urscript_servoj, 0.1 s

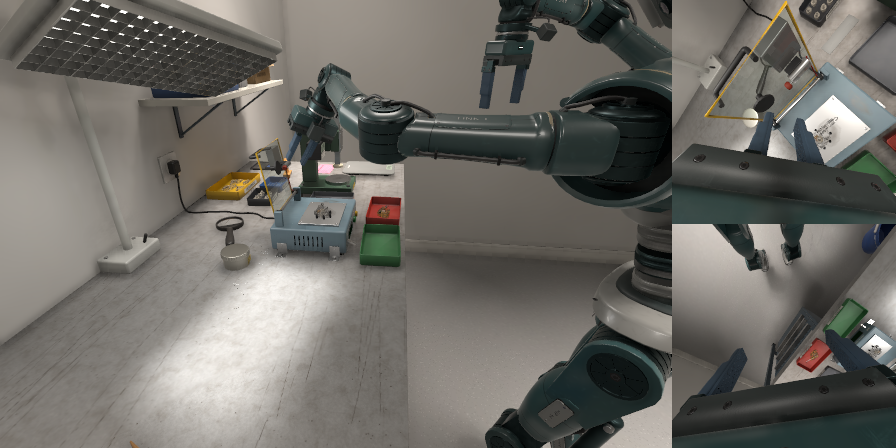R joints 124 13 -88 94 -56 97 -96, 352 13 365, 0 0 -100, 0 100 0, 110. L joints 90 40 -77 64 -123 87 4, 658 383 235, 39 32 -86, -20 -88 -42, 29. Torso joints 479. Camera -116 803 476, 74 -51 -44, -58 -81 -3
servoj([2.1614, 0.2307, -1.5275, 1.6449, -0.9803, 1.6929, -1.6774]) # right
rq_move(0) # right
servoj([1.5663, 0.7005, -1.3455, 1.1192, -2.1403, 1.5202, 0.0782]) # left
rq_move(187) # left
set_torso([0.479])

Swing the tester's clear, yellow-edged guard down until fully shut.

servoj([1.6332, 0.6448, -1.3876, 0.9968, -2.1542, 1.5120, -0.2008]) # left
